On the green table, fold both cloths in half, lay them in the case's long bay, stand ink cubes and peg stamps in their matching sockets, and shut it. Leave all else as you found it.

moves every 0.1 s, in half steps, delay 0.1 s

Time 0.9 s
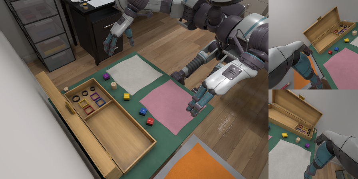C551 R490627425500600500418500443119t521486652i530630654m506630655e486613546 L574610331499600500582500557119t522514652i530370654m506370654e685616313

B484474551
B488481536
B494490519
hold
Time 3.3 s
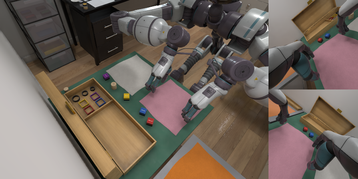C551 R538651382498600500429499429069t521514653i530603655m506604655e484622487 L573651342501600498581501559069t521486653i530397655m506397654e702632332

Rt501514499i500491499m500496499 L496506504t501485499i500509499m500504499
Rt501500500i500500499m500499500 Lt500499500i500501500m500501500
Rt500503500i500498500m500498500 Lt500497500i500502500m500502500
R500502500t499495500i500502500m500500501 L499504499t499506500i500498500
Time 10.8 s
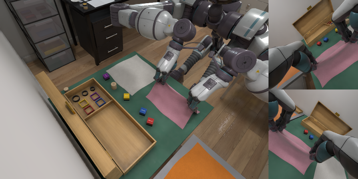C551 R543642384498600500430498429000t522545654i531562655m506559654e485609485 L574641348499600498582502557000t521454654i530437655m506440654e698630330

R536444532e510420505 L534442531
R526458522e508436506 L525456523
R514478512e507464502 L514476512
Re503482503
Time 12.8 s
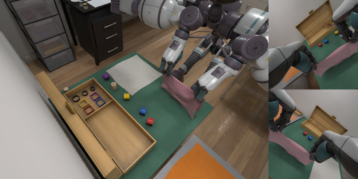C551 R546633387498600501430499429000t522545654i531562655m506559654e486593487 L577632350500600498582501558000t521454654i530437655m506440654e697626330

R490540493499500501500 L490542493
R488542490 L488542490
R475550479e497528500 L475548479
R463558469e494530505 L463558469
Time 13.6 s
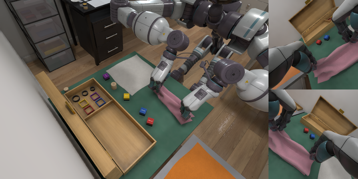C551 R535654377498600501430499429000t522545654i531562655m506559654e484605487 L565654341501600498582500558000t521454654i530437655m506440654e694634330

R479530481e499518501 L478528482
R486518488 L486518488
R495508494 L495510494
hold
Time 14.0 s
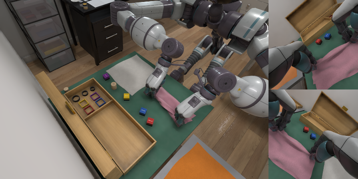C551 R531660373498600500430499429000t522545654i531562655m506559654e484609487 L561659337500600498582501558000t521454654i530437655m506440654e692637330

hold
hold
L499500499
R497498497 L488498490
R496496496 L475496482
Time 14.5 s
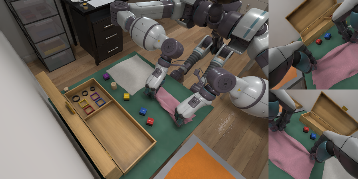C551 R531660373497600500430498429000t522545654i531562655m506559654e484609487 L561660337500600498582501558000t521454654i530437655m506440654e692638330

R496496493 L471496478
R497496494 L472498479
L485498487
hold
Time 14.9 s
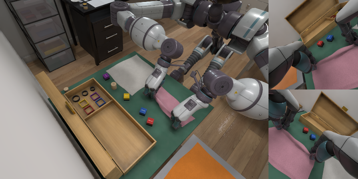C551 R530660372497600500430498429000t522545654i531562655m506559654e484609486 L556659333500600498582501558000t521454654i530437655m506440654e686638330

hold
hold
R499500499 L499500499
R496500498t501510497i499496499m500502500 L497500497t501490497i499506498m500499500
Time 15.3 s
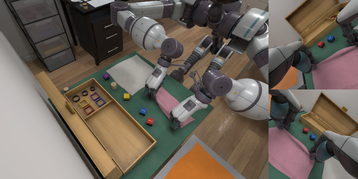C551 R530659372497600500430498429000t522545654i531562655m506559654e484609486 L555659333500600498582501558000t521454654i530437655m506440654e686639330

R493498496t500498498i499513502m500514501 L495498494t500502499i500493501m500487501
R490498493t500486499i499521501m500525501 L489498491t500514499i500481501m500473502
R486496488t501482500i500525500m500521501 L485496487t500518500i500481500m500478501
R481494482t500484500i500518498m500517500 L479494484t500516500i500481499m500484499
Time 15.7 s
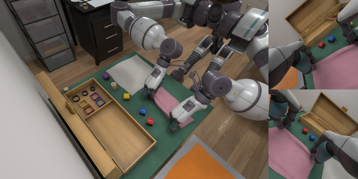C551 R529659371497600500430498429008t521543653i530570657m506572654e484609486 L554658331500600498582501558007t521457653i530430656m506428655e685639329

R477486478t500493500m500508500 L477486481
R479466481e502478496 L479466484e476484495
R483444488e503466497 L485444487e479474492
R492438494e501468501 L492438494
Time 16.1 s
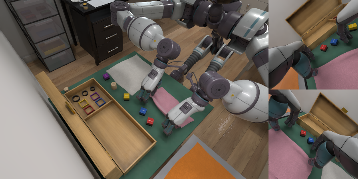C551 R524656367498600500430499429040t522528653i530588655m506588655e485607485 L549655328500600498582501558040t521472653i530412655m506412654e680638329

R496450498e501476501 L496450498
R497472497 L497472497
hold
hold
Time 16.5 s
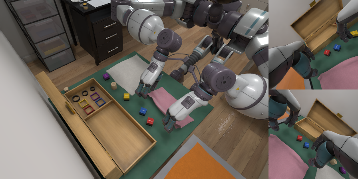C551 R523645367497600500430498429040t522528653i530588655m506588655e485602485 L548645327500600498582501558040t521472653i530412655m506412654e676633328

hold
R489500524m500501500 L491500525t500501500i500499500m500498500
R476502550t500496500i500504500m500504500 L480502552t500505500i500495500m500495500
R461502575t500492500i500507500m500507500e478504579 L468504577t500508500i500492500m500492500
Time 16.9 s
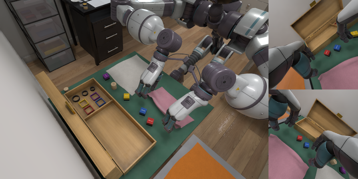C551 R523646368497600500430498429040t522528653i530588655m506588655e485602486 L548645328500600498582501558041t521472653i530411655m506412654e676633328

R454504588t500490500i500510500m500510500e476504597 L462504591t500510500i500490500m500490500
R452504595t500492500i500508500e478506608 L460504598
R452504595e484510608 L460504601
R451504596e490508611 L459506602i500499500
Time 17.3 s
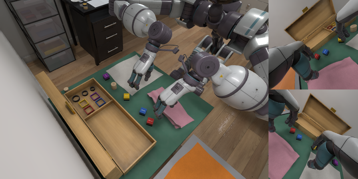C551 R514646385497600499430498429059t521518653i530598655m506598655e480603506 L541646346500600497582502558060t521482653i530401655m506401654e664635328

R451506596e495510612 L459506602500502500500
R452508598e501512615 L459506599
R452508598e506512618 L460506601
R452508598e514510616 L460508601
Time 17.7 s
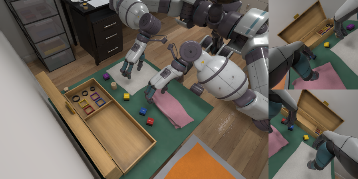C551 R504647405497600500430498429062t521517653i530600655m506599655e478606530 L532647366499600497582502557063t521483653i530400655m506400654e648637330

R452508595501502499500e518510615 L460510601
R452508592e524510612 L460508598e414494526
R455508586e528510606 L463508592e426468520
R463506571 L470506576e442464517
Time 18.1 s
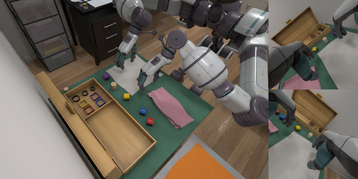C551 R494649425497600500429498429062t521517653i530600655m506599655e482608554 L524649387500600497582502557063t521483653i530400655m506400654e630637335

R476504553 L479504553e456482514
R488504528 L489504527e476500509
Le493502504
L500500500501500501500
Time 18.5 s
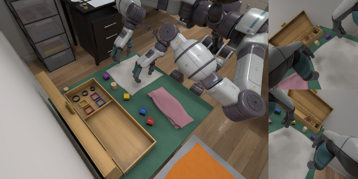C551 R489650436498600500429498430062t521517653i530600655m506599655e487610568 L519650399500600497582502557063t521483653i530400655m506400654e620633338

hold
R500504500 L500504500
R497518497 L499516499
R496534496 L497534497
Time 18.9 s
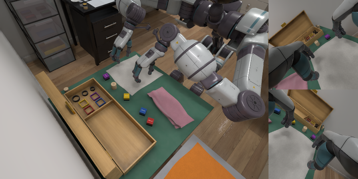C551 R489650436498600500429498430062t521517653i530600655m506599655e487609568 L519650399499600498582502557063t521483653i530400655m506400654e620633338

R496546496 L494546497
R497546497500498500500 L494548497
R500540497 L497540500e507516499
R500528500 L500528500
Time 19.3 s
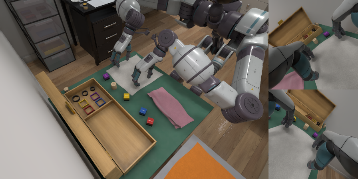C551 R488659435498600501429499429063t521517653i530600655m506599655e486612568 L518658399499600498582502557063t521483653i530400655m506400654e621638339

R500514500 L501514501
hold
R500506500t500499500
Lt501502500
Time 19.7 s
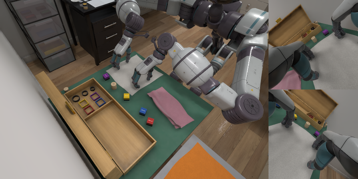C551 R488662435498600501430499429062t521517653i530600655m506599655e486614568 L519661399499600498582502557062t521483653i530400655m506400654e622639338

Rt500504500i500498500m500498500 L499506501500500500500t501499500i500502500m500501500
R499504499t500505500i500495500m500495500 L499504501t500495500i500505500m500505500
R499502499m500495500
Ri500495500m500495500 Li500505500m500505500
Rt500505500i500494500m500495500 L499502499i500505499m500504500
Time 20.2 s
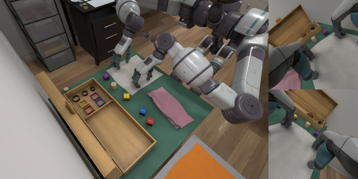C551 R488662435498600501430499429056t521519653i530596655m506595655e486614567 L519661399500600498582501557057t521481653i530404655m506405654e622639339

Ri500494500m500495500 Lt501495500i500506499m500504500
Rt500505500i500493500m500495500 Li500505500m500504500
Rt500505500i500493500m500495500 Lt501495500m500504500
Rt500505500i500493500m500495500 Li500504500m500504500
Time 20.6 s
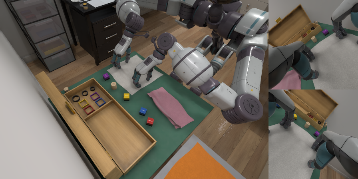C551 R488662435498600500430499429049t521521654i530590655m506589655e486614567 L519661399500600498582501557050t521479653i530410654m506409654e622639339

Rt500506500i500492499m500495500 Lt500495500i500505500m500504500
Rt500506500i500492499m500495500 Lt500495500m500504500
Rt500507500i500492500m500495500 Lt500494500i500504500m500504500
Rt500508499i500495500m500495500 Lt500494500i500504500m500504500
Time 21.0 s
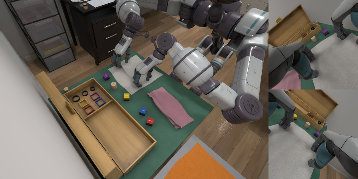C551 R488661435498600501430499429038t521523654i530582655m506583655e486614567 L519661399500600498582501557042t521477653i530414654m506414654e622639339

Rt500508499i500494500m500495500 Lt500494500i500504500m500504500
Rt500508500i500493500m500495500 Lt500493499i500504500m500504500
Rt500506500i500494500m500494500 Lt501493499i500504500m500504500
Rt500507500i500494500m500494500 Lt501493499i500504500m500504500
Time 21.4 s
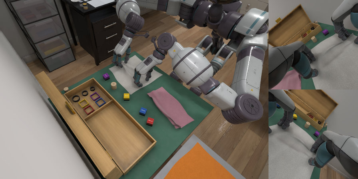C551 R488661435498600501430499429026t521529654i530574655m506576655e486614567 L519661399500600498582501557033t521472653i530419654m506419654e622639339

Rt500509499i500493499m500494499 Lt500495500i500505500m500504500
Rt500510499i500493500m500494500 Lt500496500i500505500m500504500
Rt500510499i500494500m500495500 Lt500496500i500506499m500504500
Rt501509499i500494499m500495500 Lt500496500i500507499m500504500
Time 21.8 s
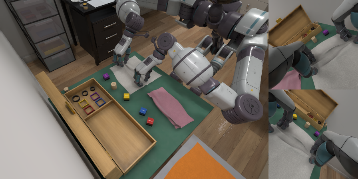C551 R488661435498600501430499429014t521534654i530567655m506569655e486614567 L518661399499600498582502557023t521467653i530422655m506424654e622639339

R500502500t500508500i500494499m500494500 Lt500496500i500507499m500504500
Rt500507500m500494500 Lt500496500i500505500m500504500
Rt500507500m500494500 Lt500495500i500504500m500504500
Rt500508499m500498499 Lt500494500i500504500m500504500
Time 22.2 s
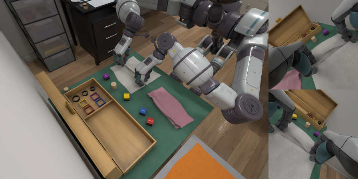C551 R488661435497600500430498429000t521542654i530562655m506564656e486614567 L519661399499600498582502557015t522464653i530429655m506429654e622639339

Rt500509499 Lt500493500i500505500m500505500
Rt500509499 Lt500492499i500505500m500505500
Rt501505498i500497499m500497499 Lt500491499i500505500m500505500
Rt501509497i499493498m501495499 Lt500492499i500505499m500505500
